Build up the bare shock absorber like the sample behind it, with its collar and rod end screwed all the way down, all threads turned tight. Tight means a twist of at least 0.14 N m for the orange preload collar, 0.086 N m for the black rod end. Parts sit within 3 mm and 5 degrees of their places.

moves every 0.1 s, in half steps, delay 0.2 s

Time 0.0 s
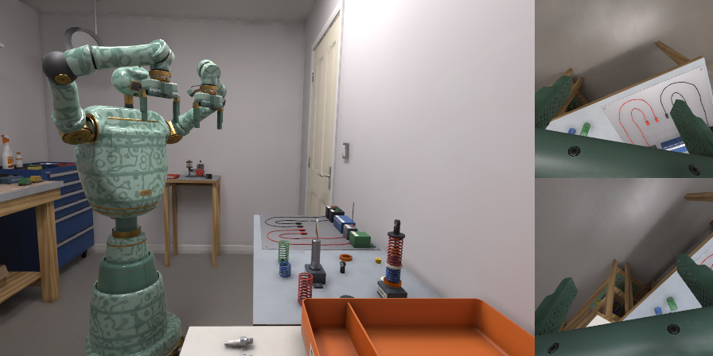C507 R409487504500600501558500581110e344450479 L440491549499600500558500582110e435454619

hold
R499498502
L499498502 B501500500
B503499499
R500500500 B504498499
B505498499
L498500499 B506498499
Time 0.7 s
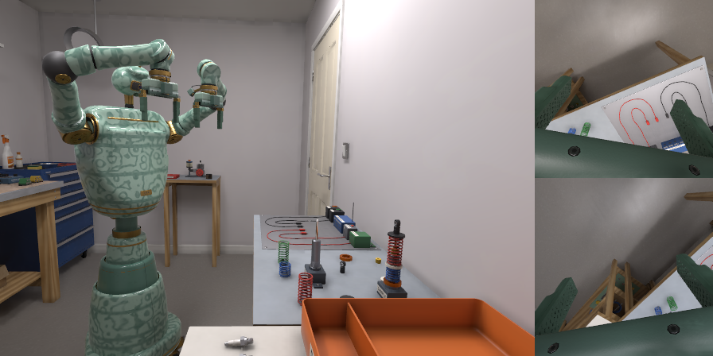C507 R409487503500600500558500581110e344450478 L440491548499600500558501582110e435454618

B507497498
B508496498
B510496498
B511496497
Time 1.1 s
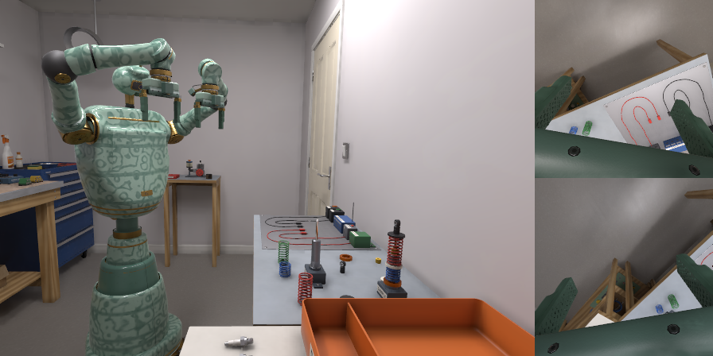C507 R411487500500600500559500581110e346450475 L442491545499600500558501581110e438454615

B512495497
B513494497
B514494497
B515494496
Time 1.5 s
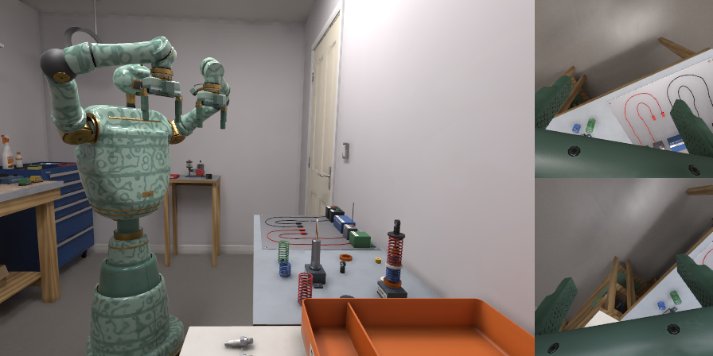C507 R414487495500600500559500581110e348450470 L445491539499600500559501581110e441454610

B516494496
B517493496
B518492496
B519492496
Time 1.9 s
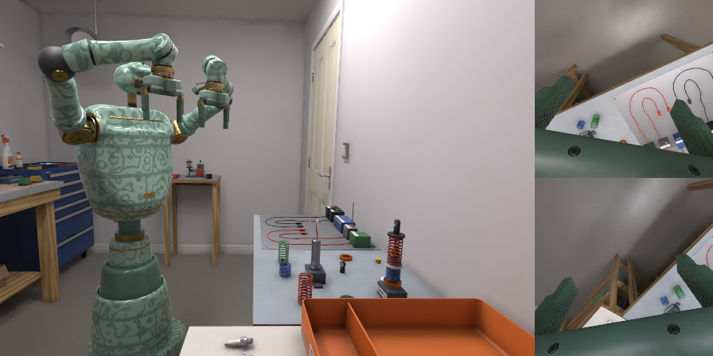C507 R418487487500600500560500580110e351450464 L450491531499600500560501580110e446454602

B520492495
B520492495
B521491495
B522491495
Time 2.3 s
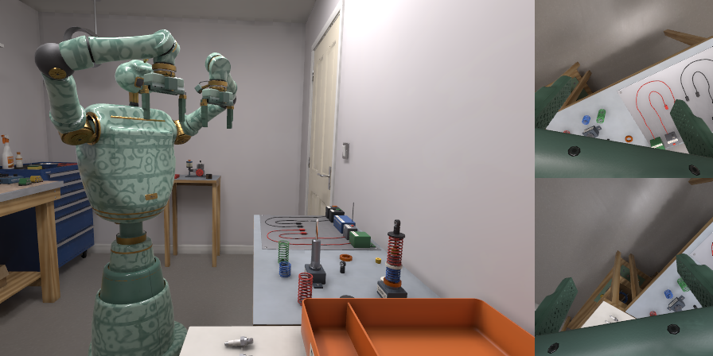C507 R422487478500600501562500579110e355450457 L455491521499600500561501579110e452454593

B523490495
B524490494
B524490494
B525490494
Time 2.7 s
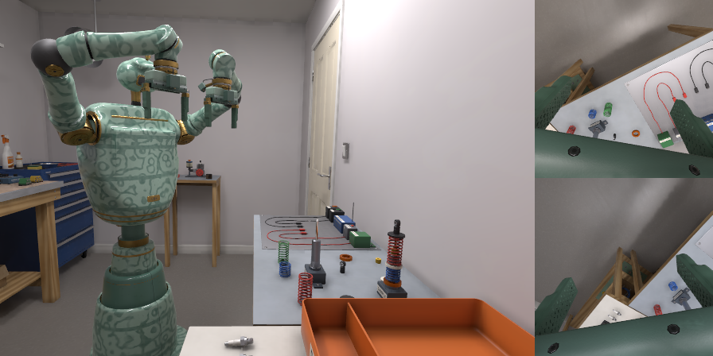C507 R426487469500600501563500578110e360450448 L460491512499600500562501578110e459454583

B525490494
B525489494
B526489494
B527489494
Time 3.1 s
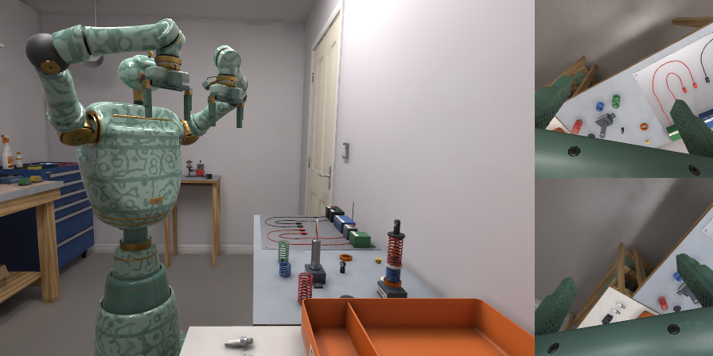C507 R432487458500600501564500577110e365450438 L466491500499600500564501577110e466454571

B527489494
B527489494
B527489493
B527489493
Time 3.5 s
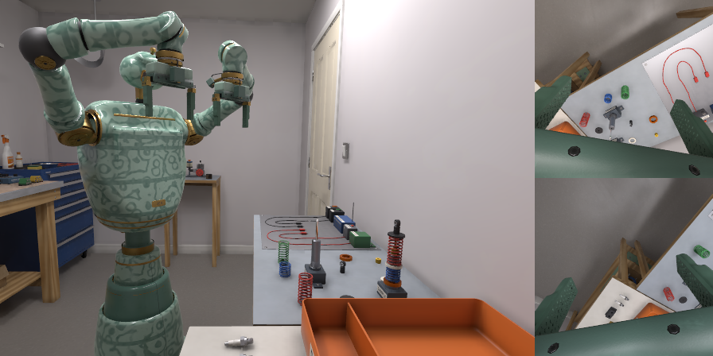C507 R438487444500600501566500575110e370450427 L473491486499600500565501576110e474454558

B528488493
B528488494
B528489494
B527489493
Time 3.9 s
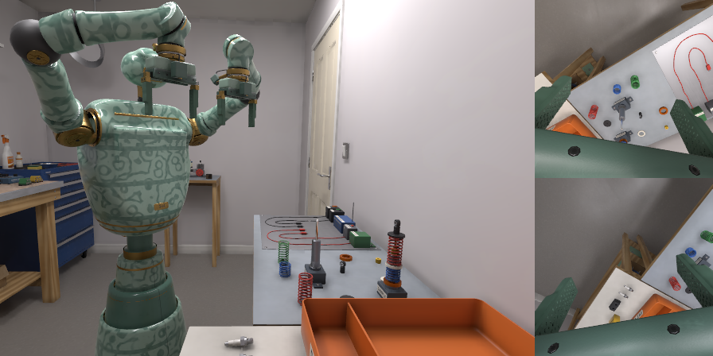C507 R442487433500600501567500574110e374450416 L478491474499600500567501574110e481454545

B527488493
B527488494
B527489494
B527489494
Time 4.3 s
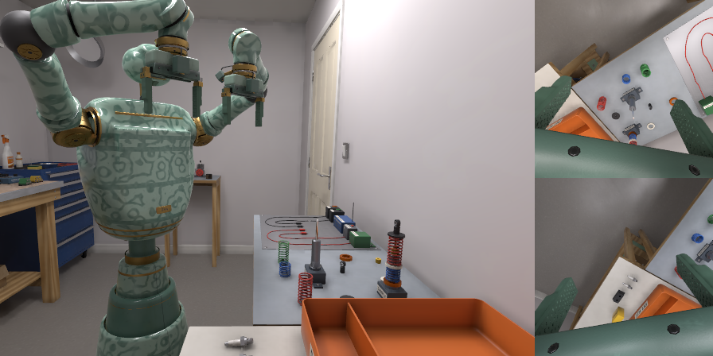C507 R447487421500600501569500573110e379450404 L483491461499600500568501573110e488454531

B527489494
B526489494
B526490493
B525490494
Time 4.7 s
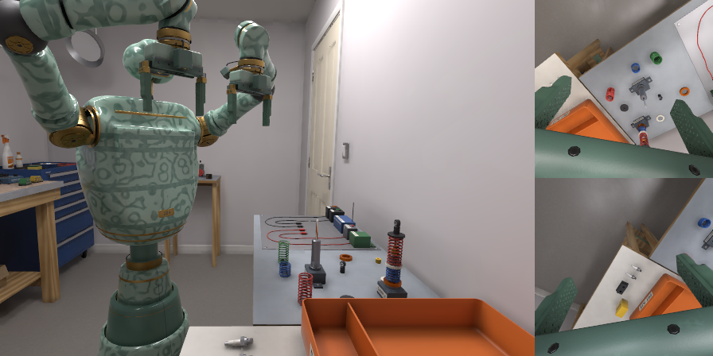C507 R452487408500600501570500571110e383450393 L489491448499600500570501572110e495454518

B525490494
B524490494
B523490494
B523490495
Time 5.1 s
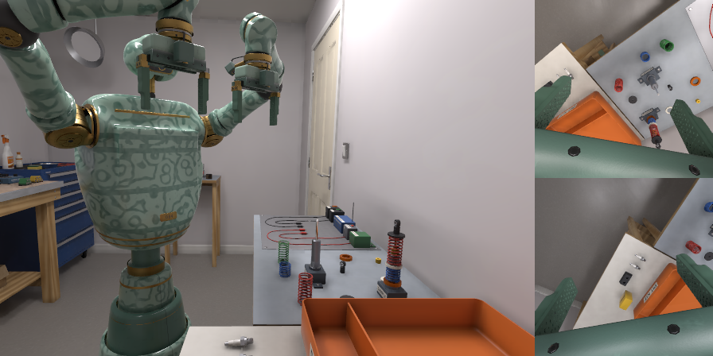C507 R456487397500600501571500570110e387450383 L494491435499600500571501570110e501454506

B523491495
B522491495
B520491495
B519492495
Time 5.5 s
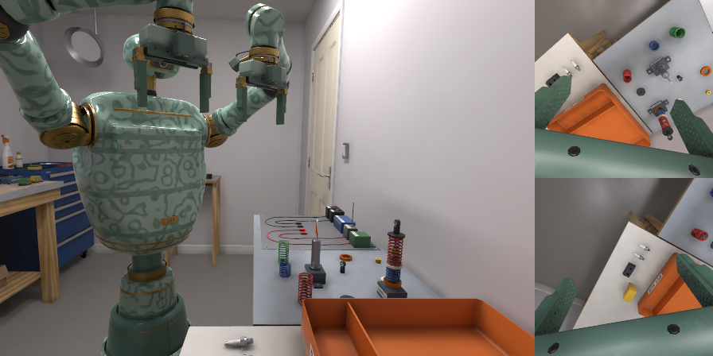C507 R459487386500600501572500569110e390450374 L498491424499600500572501569110e506454495

B519492496
B518493496
B517493496
B516493496
